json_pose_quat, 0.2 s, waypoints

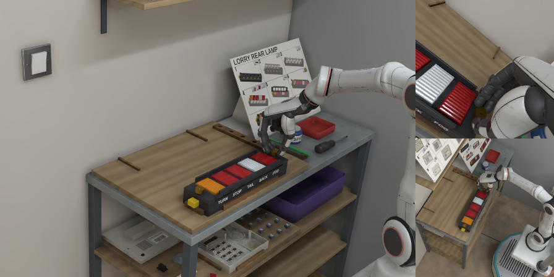R 610 -118 92, 0 0 -100, 99 15 0, 19, tips 21 46 177, 34 86 178, 9 85 178, -14 57 94, -31 56 84. Camera -462 1258 969, 63 -63 -45, -68 -73 7
{"arm": {"position": [0.610, -0.118, 0.092], "rotation": [0.002, -0.652, -0.758, 0.000], "gripper": 0.019, "thumb": [0.021, 0.046, 0.177], "index": [0.034, 0.086, 0.178], "middle": [0.009, 0.085, 0.178], "ring": [-0.014, 0.057, 0.094], "little": [-0.031, 0.056, 0.084]}}

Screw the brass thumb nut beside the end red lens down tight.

{"arm": {"position": [0.609, -0.118, 0.090], "rotation": [0.002, -0.652, -0.759, -0.001], "gripper": 0.001, "thumb": [0.023, 0.071, 0.168], "index": [0.032, 0.076, 0.174], "middle": [0.008, 0.075, 0.173], "ring": [-0.014, 0.057, 0.090], "little": [-0.030, 0.057, 0.080]}}
